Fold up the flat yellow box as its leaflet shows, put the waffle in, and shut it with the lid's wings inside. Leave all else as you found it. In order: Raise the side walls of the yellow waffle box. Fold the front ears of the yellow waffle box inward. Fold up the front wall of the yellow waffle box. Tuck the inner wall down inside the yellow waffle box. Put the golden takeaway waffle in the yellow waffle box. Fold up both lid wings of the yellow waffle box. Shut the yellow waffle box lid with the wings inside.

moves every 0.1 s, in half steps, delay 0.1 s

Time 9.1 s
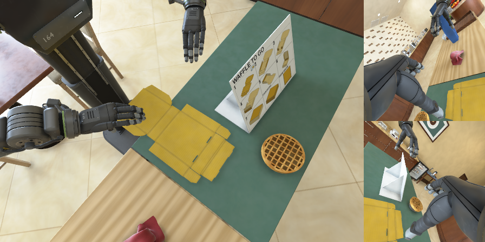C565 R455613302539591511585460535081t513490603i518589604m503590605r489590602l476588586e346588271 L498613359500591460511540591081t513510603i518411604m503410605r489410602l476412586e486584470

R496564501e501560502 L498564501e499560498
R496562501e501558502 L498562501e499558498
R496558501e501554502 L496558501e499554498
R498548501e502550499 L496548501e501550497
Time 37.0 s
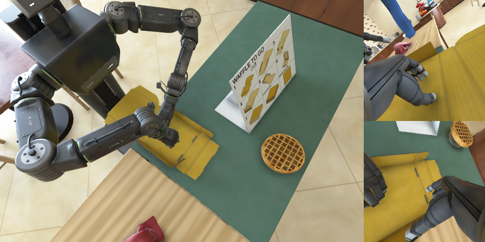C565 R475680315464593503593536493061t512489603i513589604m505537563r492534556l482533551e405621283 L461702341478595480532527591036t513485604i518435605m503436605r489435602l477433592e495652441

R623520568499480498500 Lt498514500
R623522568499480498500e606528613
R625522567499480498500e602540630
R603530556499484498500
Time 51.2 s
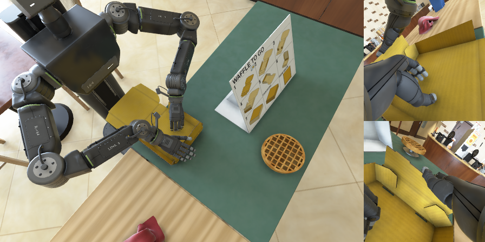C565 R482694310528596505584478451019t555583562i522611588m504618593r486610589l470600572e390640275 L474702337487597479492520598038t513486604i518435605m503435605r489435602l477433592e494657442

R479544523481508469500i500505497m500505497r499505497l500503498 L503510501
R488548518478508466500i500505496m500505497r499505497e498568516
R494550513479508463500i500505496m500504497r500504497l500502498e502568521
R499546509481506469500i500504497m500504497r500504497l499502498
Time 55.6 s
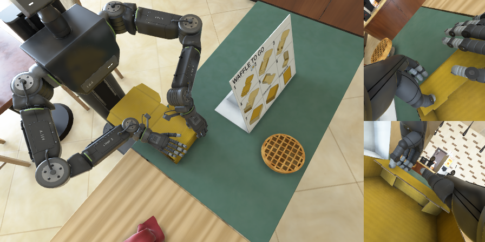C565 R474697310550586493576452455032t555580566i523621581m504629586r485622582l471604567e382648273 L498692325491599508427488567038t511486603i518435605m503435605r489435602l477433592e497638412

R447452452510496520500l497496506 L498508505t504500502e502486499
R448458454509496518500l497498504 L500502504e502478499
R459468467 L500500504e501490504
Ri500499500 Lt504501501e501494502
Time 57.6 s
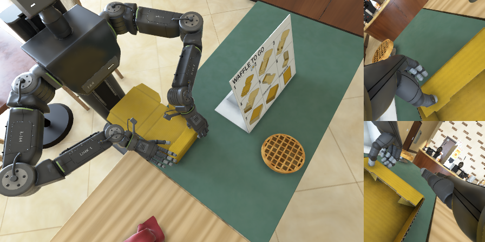C565 R464689302541591499581463455031t555580566i523620582m504629586r485622582l467603571e369638268 L499692325493600506427491567041t513489605i518435605m503435605r489434602l477432592e498635413

L498500501t504499500
Re491532504 Lt503499500
Re479558506 Lt502498500
Re473582513
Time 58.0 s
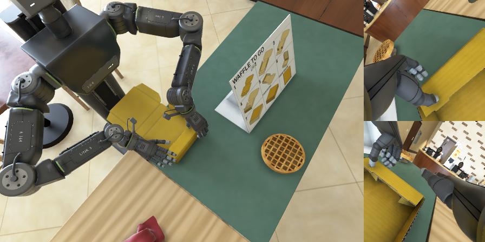C565 R464689302541591499581463455031t555580566i523620582m504629586r485622582l467603571e369638269 L499692325493600505427491567042t515489605i518434605m503435605r489434602l477432592e498635413

R498500501e470590518 Lt501497500
Re473594524
Re475594529 Lt500497500
Re477596535
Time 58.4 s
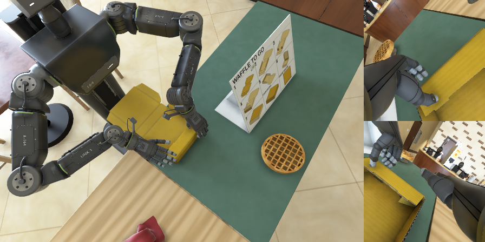C565 R464689302541591499581463455031t555580566i523620582m504629586r485622582l467603571e364655272 L499692325493600505427491567041t514488605i518434605m503435605r489434602l477432592e498635413

Re480596542 Lt500496499
Re483598550
R492502507e484594553 Lt499496499
R474504527498504501500e486574546
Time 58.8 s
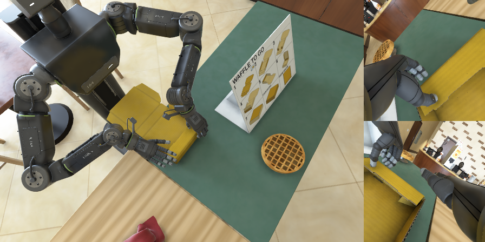C565 R464689302541591499581463455031t555580566i523620582m504629586r485622582l467603571e361666277 L499691324493600505426491567040t514487604i518434605m503435605r489434602l477432592e498635413

R459508550495506504500
R455516571494508507500
R462524579494508507500
R476530582496506506500e518576568 Lt499497500
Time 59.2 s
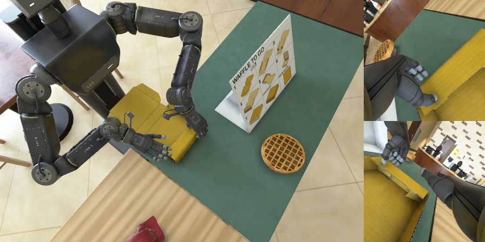C565 R458691311538592496581464453031t555580566i523620582m504629586r485622582l467603571e360678285 L498691324493600505426491567040t514487604i518434605m503435605r489434602l477432592e498635413

R489534577495506504500e504634653
R494546567496506506500e489654708
R497562557497510508500e479630716 Lt498496500
R497578546495512508500e475586684
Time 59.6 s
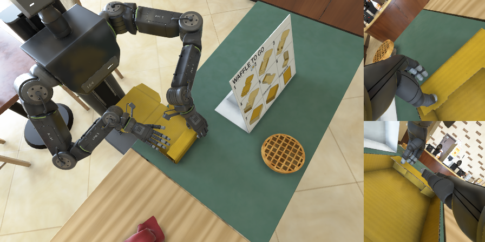C565 R457698322536593493580466451031t555580566i523620582m504629586r485622582l467603571e359699310 L498691324493600505426491567040t514487604i518434605m503435605r489434602l477432592e498635413

R500588539495510508500e475552649
R514580518494510507500e488530608
R532560494495508504500e513514561 Lt498498500
R544534476
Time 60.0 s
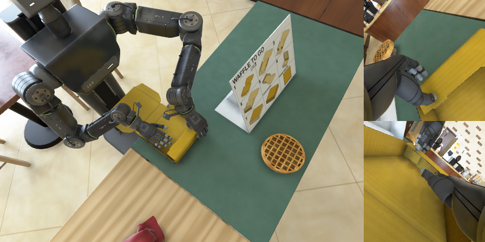C565 R457709326532594489579468448031t555580566i523620582m504629586r485622582l467603571e356705327 L499691324493600505426491567038t513485604i518434605m503435605r489434602l477432592e498635413

R546516469 Lt498499500
R540506471500502500500
R535500474 L499502503t498499500
R529498480 Lt498499500
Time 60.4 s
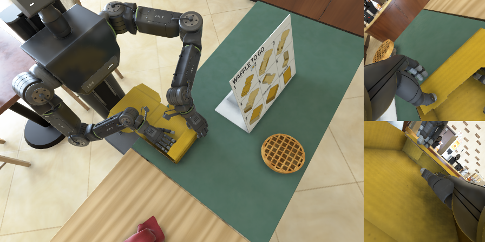C565 R464713322531594488578468447031t555580566i523620582m504629586r485622582l467603571e361705329 L499692324493600505426491567038t513486605i518434605m503435605r489434602l477432592e498635412

R521496488 Lt498500500
R509500512500492496500
R495500547501480491500
R497502576502470489500
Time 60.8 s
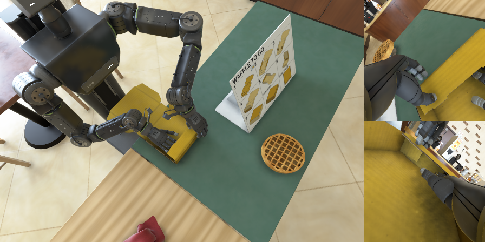C565 R468713322532594489579467449031t555580566i523620582m504629586r485622582l467603571e364705328 L499692325493600505426491567038t513486605i518434605m503435605r489434602l477432592e498635413

R517500594503466492500e503496486 Lt497501500
R536500582502470495500e532492472
R548500552500476496500
R548502518499484496500
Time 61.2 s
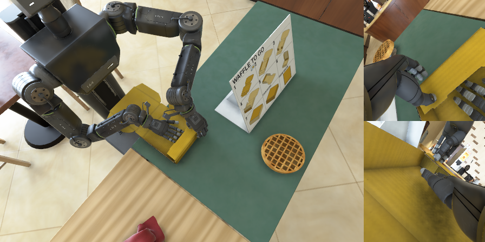C565 R472713335537593495585464462031t555580566i523620582m504629586r485622582l467603571e366705326 L499692325493600505426491567039t512487605i518434605m503435605r489434602l477432592e498635413

R544500491 Lt499501500
R536500482e528494495
R523498482e520496501
R494496490502502499500
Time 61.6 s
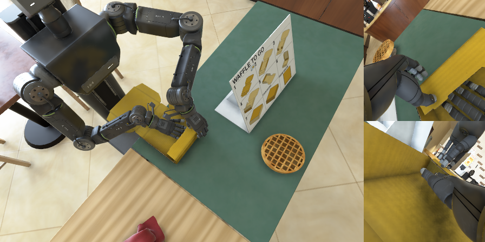C565 R478713333538592496586463466031t555580566i523620582m504629586r485622582l467603571e371703324 L499692325493600505426491567040t512487605i518434605m503435605r489434602l477432592e498635413

R451494495502508499500
R413492497501514502500 Lt499500500
R392492499501518502500
R403492499501516502500
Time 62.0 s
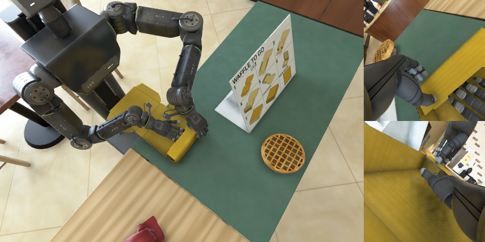C565 R468712332538592495584463461031t555580566i523620582m504629586r485622582l467603571e362705326 L499692325493600505426491567040t512487605i518434605m503435605r489434602l477432592e498635413

R437496499
R470498499
R489500498499502503500 Lt500500499
hold
